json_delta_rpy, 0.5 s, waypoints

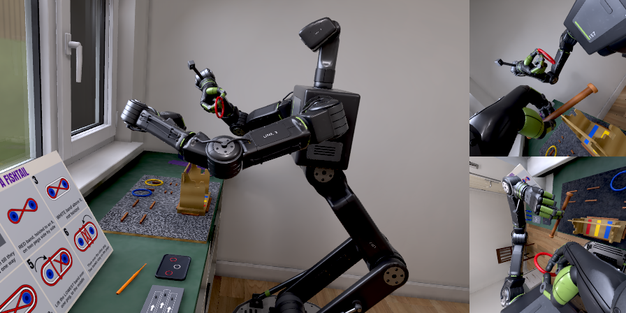R 353 -34 393, -71 71 6, 40 47 -79, 0, tips 18 36 106, 19 53 108, 6 44 65, -10 42 58, -22 41 52. L 485 57 259, -21 -54 -81, 38 72 -58, 9, tips 15 -34 124, 23 -59 125, 6 -58 125, -10 -43 56, -22 -42 51. Base. Camera 285 1239 515, 1 -97 -24, -99 -3 10

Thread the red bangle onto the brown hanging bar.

{"right": {"position": {"x": 107.2, "y": -48.5, "z": -21.0}, "rotation": {"roll": 0.5, "pitch": 1.9, "yaw": -10.8}, "thumb": {"thumb_x": 0.4, "thumb_y": 3.3, "thumb_z": -1.2}, "index": {"index_x": 0.8, "index_y": -4.1, "index_z": -2.7}, "middle": {"middle_x": -0.1, "middle_y": 0.0, "middle_z": 0.4}, "ring": {"ring_x": -0.1, "ring_y": 0.4, "ring_z": 0.4}, "little": {"little_x": 1.0, "little_y": 0.0, "little_z": 1.0}}, "left": {"position": {"x": 0.2, "y": -5.4, "z": -0.1}, "grip": 0.00, "thumb": {"thumb_x": 0.6, "thumb_y": -11.7, "thumb_z": -4.0}, "index": {"index_x": -0.8, "index_y": 5.1, "index_z": -1.7}, "middle": {"middle_x": 0.2, "middle_y": 6.3, "middle_z": -2.8}, "ring": {"ring_x": -0.1, "ring_y": -0.2, "ring_z": -0.1}, "little": {"little_x": 0.7, "little_y": 0.8, "little_z": 0.7}}, "base": {"forward": 0.0, "left": 0.1, "turn_left": 0.0}}
